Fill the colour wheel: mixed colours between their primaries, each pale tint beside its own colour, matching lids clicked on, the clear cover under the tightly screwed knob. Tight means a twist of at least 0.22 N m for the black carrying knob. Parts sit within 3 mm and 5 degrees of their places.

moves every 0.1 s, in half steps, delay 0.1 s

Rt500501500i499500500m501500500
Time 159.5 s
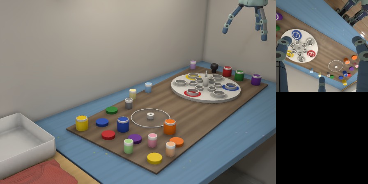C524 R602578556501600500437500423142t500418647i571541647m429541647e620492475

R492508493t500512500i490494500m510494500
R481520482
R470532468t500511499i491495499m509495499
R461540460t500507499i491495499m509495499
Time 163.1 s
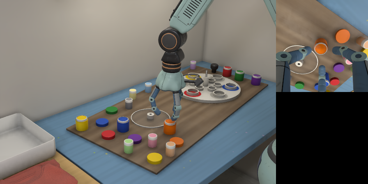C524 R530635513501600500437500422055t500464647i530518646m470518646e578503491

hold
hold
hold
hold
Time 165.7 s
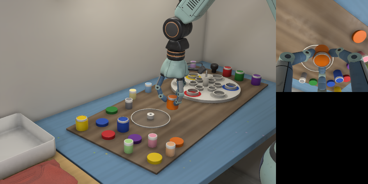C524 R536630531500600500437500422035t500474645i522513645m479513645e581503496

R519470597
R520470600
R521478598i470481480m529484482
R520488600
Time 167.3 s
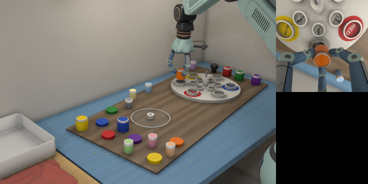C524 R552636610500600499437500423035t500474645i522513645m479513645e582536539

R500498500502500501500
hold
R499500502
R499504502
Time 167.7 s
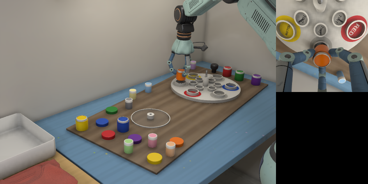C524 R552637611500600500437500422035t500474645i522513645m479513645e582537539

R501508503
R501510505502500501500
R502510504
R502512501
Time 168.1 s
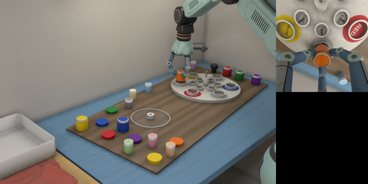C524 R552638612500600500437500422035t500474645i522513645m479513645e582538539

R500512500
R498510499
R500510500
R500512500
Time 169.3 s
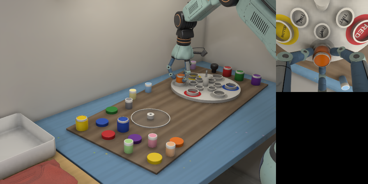C524 R552643612500600501437500422044t500469645i526515645m476515645e581540540

Rt500498501i502502501
Rt500497501i503502501m497501501
hold
Rm498500500
hold
R500494500
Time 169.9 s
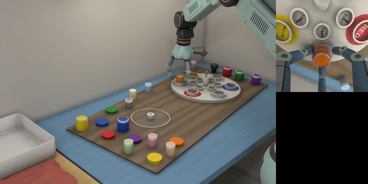C524 R552643612500600501437500422052t500466646i530517646m471517646e581540540

R498468499
R490446489t500499500i501500500m499501500
R465448465
R441460439
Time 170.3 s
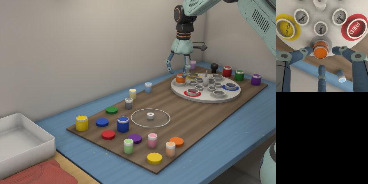C524 R551635610499600501437500423054t500465647i530517646m470517646e582536538

R427474426
R424484424
R424486424
R422486423
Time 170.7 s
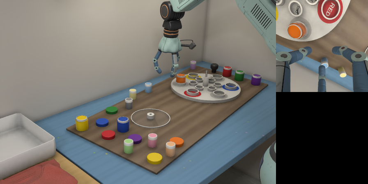C524 R535630594500600501437501423054t500465647i530517646m469518646e576528529

R422486421
R422488421
R423488422
R424488424
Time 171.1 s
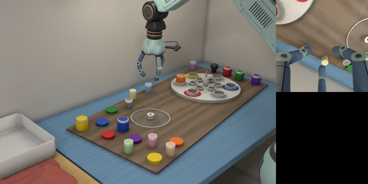C524 R517627577500600501437501423055t500465647i530517646m469518646e569525520

R423492422
R423498422
R423508422497500501500
R424516424
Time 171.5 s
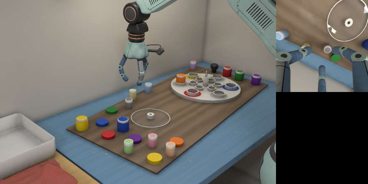C524 R500626560500600501437501423055t500465647i530517646m469518646e562524512

R424518424
R425520423
R425518423
R423520422
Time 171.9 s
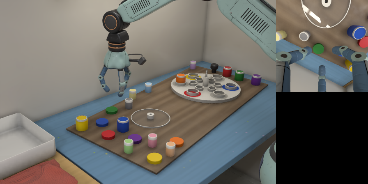C524 R484630544500600501437501423055t500465647i530517646m469518646e553530506

R424520424
R426518425
R431518429
R437516434
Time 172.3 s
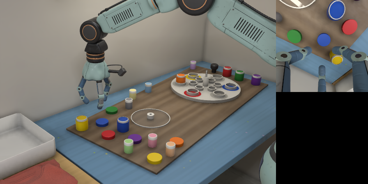C524 R467634527500600501437501423055t500465647i530517646m469518646e544538500

R449512449
R465510465
R482506483
R494502494
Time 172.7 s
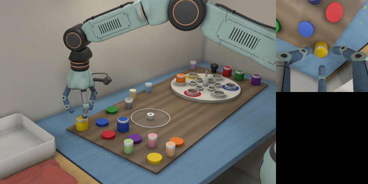C524 R457637517500600501437501423055t500465647i530517646m469518646e537548494

hold
hold
R499508509
R497520512
R497536510
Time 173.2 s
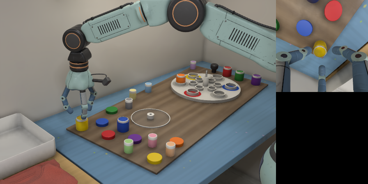C524 R457637517500600501437500423055t500465647i530517646m469518646e536549494

R500546504t500506500i495497500m505497500
R502536501t500503499i497498499m503498499
R500516500t500512497i485491495m515491495
R500506500t500504500i496498500m504498500
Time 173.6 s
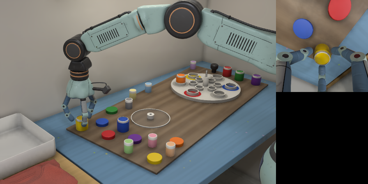C524 R456645519500600500437500423048t500468646i528516646m472516646e535553495

R500502500
Rt500505498i493496498m507496498
Rt500516493i479488489m521487489
Rt500526487i468482479m532481479
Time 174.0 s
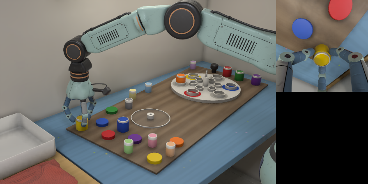C524 R456646519500600501437500423039t500472646i523513646m476514646e535554495

Ri470483480
R500494500i471483481
R500472500
R504446505
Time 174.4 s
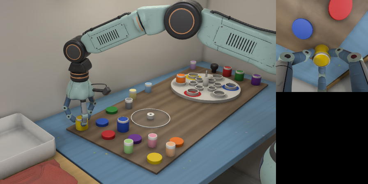C524 R456646519500600500437500423035t500474645i521512644m478513645e535554495

R523436523
R545442545
R560458564
R570476574
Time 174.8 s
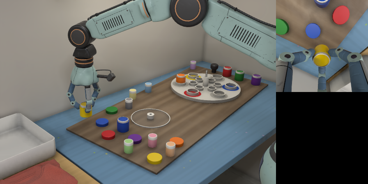C524 R461634524499600501437500423035t500474645i521512644m478513645e540544497

R575484577
R575484577
R573484576
R573484576
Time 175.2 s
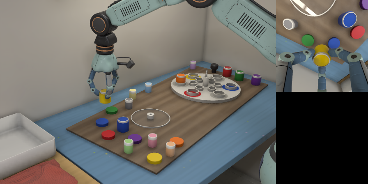C524 R478629540499600500437500422035t500474645i521512644m478513645e549533504

R575484577
R577484578
R575484577
R573484576
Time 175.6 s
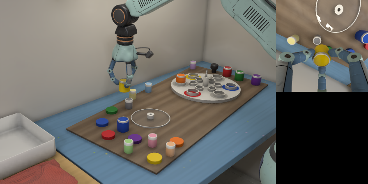C524 R494626557499600500437500422035t500474645i521512644m478513645e558527511

R573486576
R573486576
R575494577
R575504577
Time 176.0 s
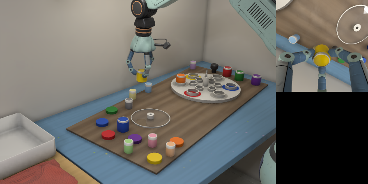C524 R511623574499600500437499422035t500474645i521512644m478513645e566525517

R575508577
R575510577
R575512577
R575512577
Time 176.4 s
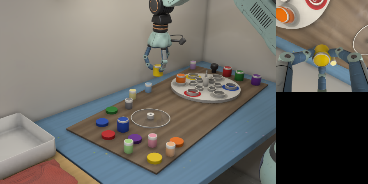C524 R528624590499600500437499422035t500474645i521512644m478513645e573527525

R577512578
R575510577
R575510577
R574512575
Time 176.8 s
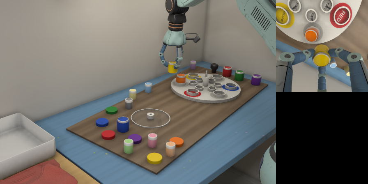C524 R544626608499600499437499422035t500474645i521512644m478513645e580533535

R573512576
R573512576
R568520569
R558528558
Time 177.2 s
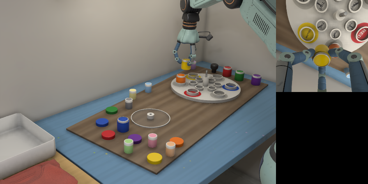C524 R561629624499600499437499423035t500474645i521512644m478513645e587543545

R535536535
R514542515
R501528503
Rt500524488i471484482m529481480
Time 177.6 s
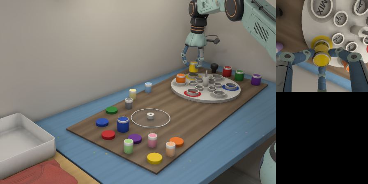C524 R569637633499600499437499423035t500474645i521512644m478513645e591554551

hold
hold
R503500499
R504504498501498498500
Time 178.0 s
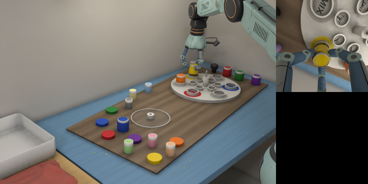C524 R569638633500600500437500423035t500474645i521512644m478512645e591554551

R503506499
R500510500
R500512500
R500512500
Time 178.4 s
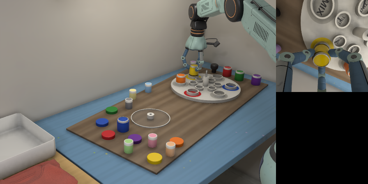C524 R570639632500600500437500422035t500474645i521512644m478512645e591554551

R500510500i472483482m530482480
R500512500
R500512500t500520491i477486487m525485485
Rt500508497i491494496m510494496
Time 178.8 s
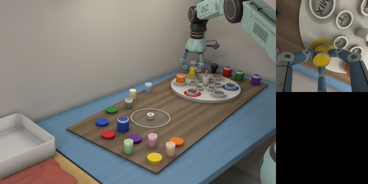C524 R570642632500600500437500422035t500474645i521512644m478512645e591556552

Rt500499500i500501500m499500500
Rt500497500i502502500m497501500
Rt500496500i503502500m496502500
hold
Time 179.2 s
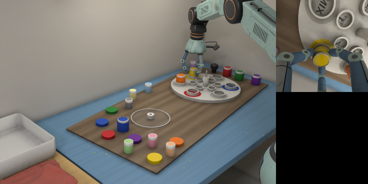C524 R570642632500600500437500422039t500472645i523514645m476514645e591556552

Ri502501500
Rt500498501i504502501m498502501
Rt500497501i504502501m497502501
Ri504502501
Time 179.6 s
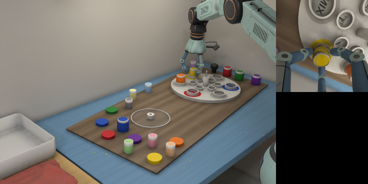C524 R570642632500600500437500422047t500468646i526516645m473516646e591556552

hold
Ri502501501
Rt500499500
R500498500
R498476499
R496452495i501500500m499501501
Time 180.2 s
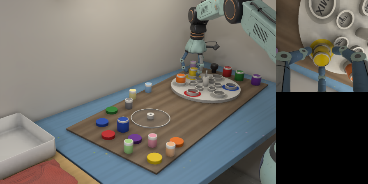C524 R570642632500600500437500422053t500465646i530518647m471517646e591556552

R479450469
R460462439t500499500m499501500
R448476420
R443488415
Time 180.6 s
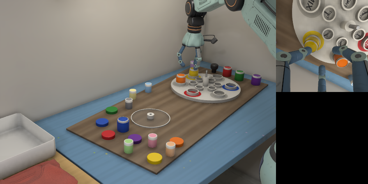C524 R563632623500600501437501422055t500465646i531518647m470518647e588544546

R443494415
R444496413
R443496412
R443494412
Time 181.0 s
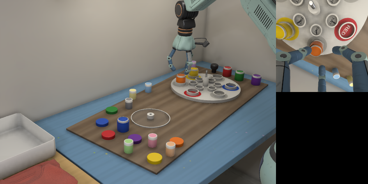C524 R551631604500600501437501422055t500464646i531518647m469518646e582530535

R443494412
R443494412
R442496414
R442496414
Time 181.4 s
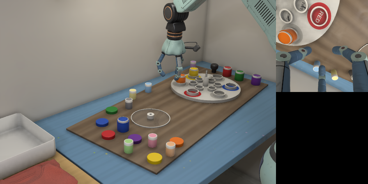C524 R538630585500600501437501422055t500464646i531518647m469518646e577522524

R443500412
R443504412
R442508414
R443510412
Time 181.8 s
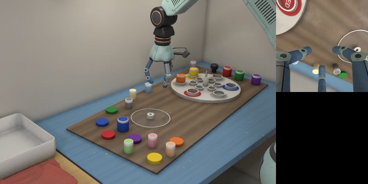C524 R525630566501600501437501422055t500464646i531518647m469518646e573518515

R444510413
R444510413
R443510415
R443510412
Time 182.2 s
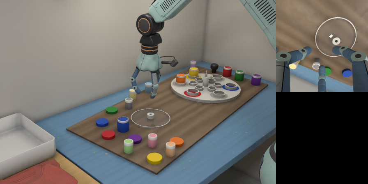C524 R513633547501600501438501422055t500464646i531518647m469518646e567516507

R444510413
R443510415
R448510420
R450510424497502501500
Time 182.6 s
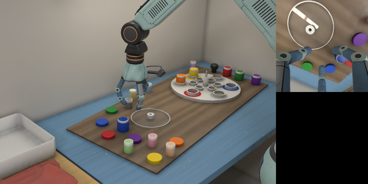C524 R500635528501600501438501422055t500464646i531518647m469518646e561518500

R461506440
R471504455499500502500
R485504475
R495502492
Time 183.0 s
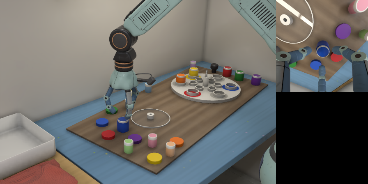C524 R492636516500600501437501422055t500464646i531518647m469518646e556520495

hold
hold
R501518503
R500536504
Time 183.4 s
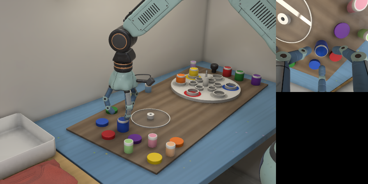C524 R492637516500600500437500422055t500464646i531518647m469518646e556520494

R500540504
R500534500t500505500i495497500m505497500
R500522500t500510500m509495500
R500514500m505497500
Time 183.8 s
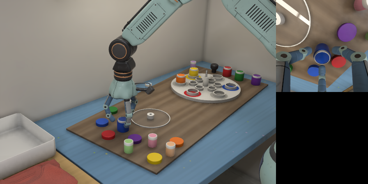C524 R492645517500600500437500422050t500467646i529516647m471517646e553524496

Rt500504500i495497500m504498500
Ri498499500m501499500
Rt500509497i486492495m514492495
Rt500519492i476486487m524486487
Rt500517493i478488489m521488489
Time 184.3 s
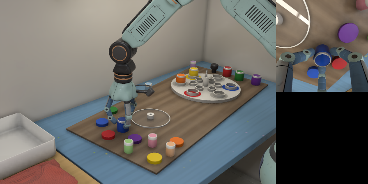C524 R492646517500600500437500422038t500474646i524514647m477513646e552525496

Rt500514494i481490490m519490490
R500494500t500513495i482491492m517491492
R500470500t500512495i483491492
R505446503
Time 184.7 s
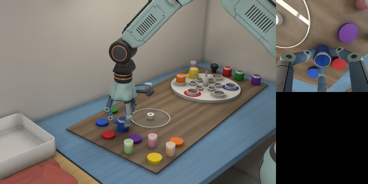C524 R492646517500600500437500422036t500475646i524513646m478512646e552524496

R529440522
R554446542t500513495i482491492
R571466556t500515493i480490490m520489490
R582484565i479489490
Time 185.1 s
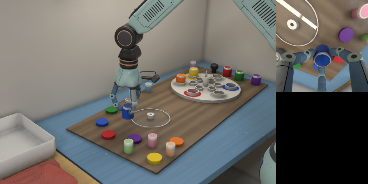C524 R498634521500600500437500422036t500475646i524513646m478512646e560516496

R586490567i480489490
R587492568i479489490
R587492568t500516493i478488489m521488489
R587492568m522488488
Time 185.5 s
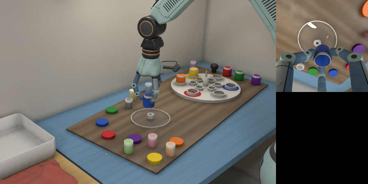C524 R517631536499600500437499422035t500475645i523513646m478512646e571510500

R586490567
R586490567
R588492567
R587494568
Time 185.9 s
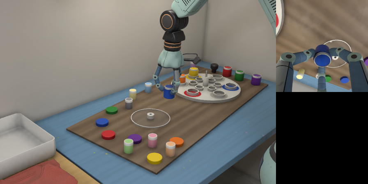C524 R538629552499600500437499422035t500475645i523513646m478512646e582507506

R587496568
R587502568
R587506568
R586506567
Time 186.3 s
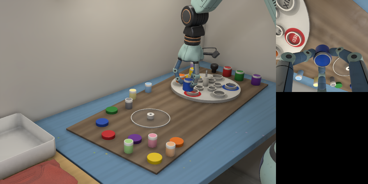C524 R556629565499600499437499422035t500475645i523513646m478512646e587507510

R587506568
R588508567
R588508567
R587506568
